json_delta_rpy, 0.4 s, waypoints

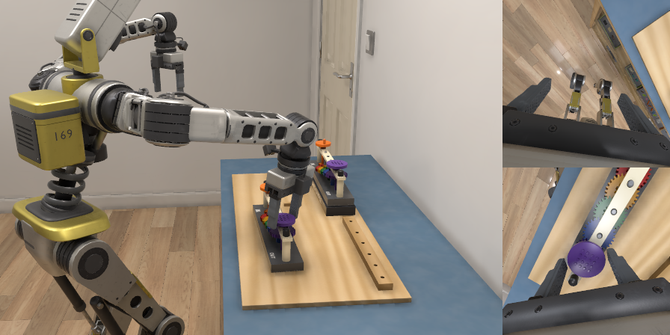R 206 -538 115, -5 15 -99, 100 7 -4, 66. L 387 116 291, 0 0 -100, 0 -100 0, 110. Base. Camera -598 -1260 610, 66 67 -33, 71 -70 -1

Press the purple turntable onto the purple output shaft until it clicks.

{"right": {"position": {"x": 0.5, "y": 0.4, "z": 25.8}, "rotation": {"roll": -0.1, "pitch": 0.1, "yaw": 0.0}, "grip": 0.97}, "left": {"position": {"x": 0.1, "y": -0.1, "z": -0.5}}}
